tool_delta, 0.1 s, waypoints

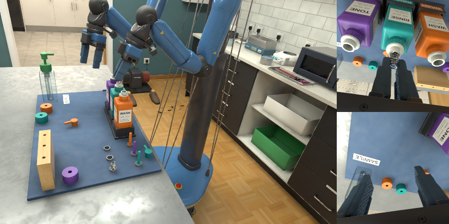R -288 338 932, -15 97 -20, 81 0 -58, 68. L -144 323 791, -38 91 -16, 40 0 -92, 12. Base. Camera 532, 6 50 87, 99 -12 0

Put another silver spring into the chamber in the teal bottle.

R499501500500500499500 L503500507500499500498 B500500500
